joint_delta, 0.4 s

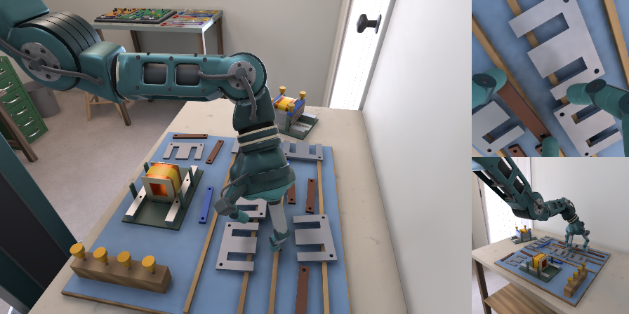R joints -8 39 50 -36 -72 -113, 617 14 56, -1 0 -100, -61 80 1, 74, tips 0 -55 152, 23 13 148, -48 27 153. Torso joints 737. Base. Camera 665 -288 455, -21 74 -64, 97 25 -3

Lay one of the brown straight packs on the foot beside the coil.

R500498518503488490485t500522497i499500500m525485495
